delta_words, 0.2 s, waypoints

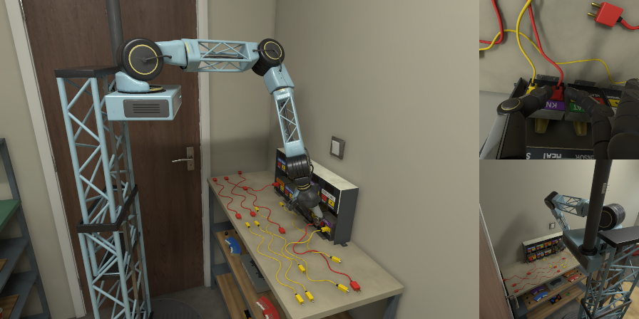R 327 662 1101, 34 93 17, -44 0 90, 20, tips 0 -23 176, 30 121 161, 0 20 177, -30 124 158. Base. Camera 737, 1 34 94, 100 -2 0

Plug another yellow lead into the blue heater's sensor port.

R left 30 up 11 away 8 ccw 3 open 1t500500500i500504497m500501501r500501499 B500500500
